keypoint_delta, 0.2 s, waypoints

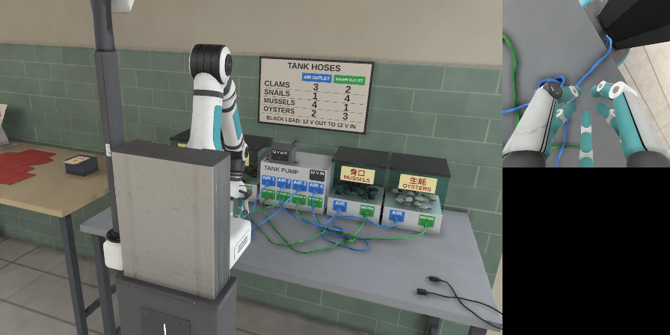R -58 661 1270, -6 98 -21, -94 1 35, 33, tips 0 -25 147, 24 -8 147, 14 20 147, -15 20 147, -23 -7 147. Base. Camera 751, 1 34 94, 100 -2 0

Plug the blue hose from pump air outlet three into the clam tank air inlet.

R507523490496501508503499499t500500500i500500500m501500500r500500500l500500500 B500500500
